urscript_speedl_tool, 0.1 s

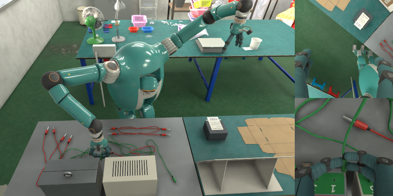R -239 997 643, 2 100 -9, 99 0 15, 3, tips 0 -10 129, 12 9 129, -12 10 131. L 500 530 1080, 0 100 0, -79 0 -61, 126, tips 0 75 145, 12 -74 147, -12 -74 147. Base. Camera 1052, 1 65 76, 100 -2 0

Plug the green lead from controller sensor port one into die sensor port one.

speedl(in_tool([-0.052, -0.065, 0.059, -0.02, 0.00, 0.09]), a=5) # right
rq_move(255) # right
set_thumb([0.000, 0.000, 0.000]) # right
set_index([0.000, 0.000, 0.000]) # right
set_middle([0.000, 0.000, 0.000]) # right
speedl(in_tool([0.000, 0.000, 0.000, 0.00, 0.00, 0.00]), a=5) # left
rq_move(0) # left
set_thumb([0.000, 0.000, 0.000]) # left
set_index([0.000, 0.000, 0.000]) # left
set_middle([0.000, 0.000, 0.000]) # left
set_base([0.000, 0.000, 0.00])
